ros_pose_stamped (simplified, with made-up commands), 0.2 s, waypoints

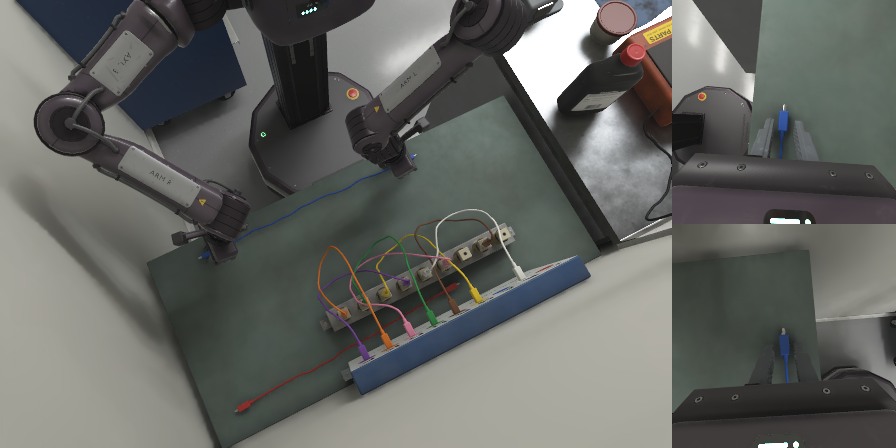R 391 -441 24, 0 -42 -91, -100 0 0, 26. L 390 79 24, 0 42 -91, 100 0 0, 26. Base. Camera 685 -252 1143, -19 9 -98, 44 90 0
right_pose: {position: {x: 0.3909, y: -0.4408, z: 0.0242}, orientation: {x: 0.692, y: -0.690, z: 0.151, w: 0.151}}
right_gripper: {position: 0.0257}
left_pose: {position: {x: 0.3895, y: 0.0793, z: 0.0245}, orientation: {x: -0.690, y: -0.691, z: -0.152, w: 0.152}}
left_gripper: {position: 0.0258}
base: {forward: 0.0000, left: 0.0000, turn_left: 0.000}

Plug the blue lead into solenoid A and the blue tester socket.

right_pose: {position: {x: 0.3905, y: -0.4467, z: 0.0141}, orientation: {x: 0.692, y: -0.690, z: 0.151, w: 0.150}}
left_pose: {position: {x: 0.3887, y: 0.0836, z: 0.0129}, orientation: {x: -0.690, y: -0.691, z: -0.152, w: 0.153}}
base: {forward: 0.0001, left: 0.0001, turn_left: 0.000}
